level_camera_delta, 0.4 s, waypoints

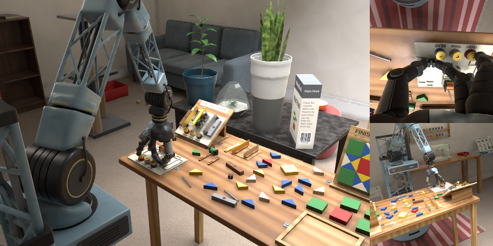R -113 715 1220, -2 100 1, -71 -2 71, 14, tips 0 -20 176, 30 107 170, 0 17 178, -30 106 170. Base. Camera 754, -1 41 91, 100 2 0

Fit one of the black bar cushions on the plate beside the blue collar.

R500497500499500498486t500504498i500498501m500494497r500501500 B500500500
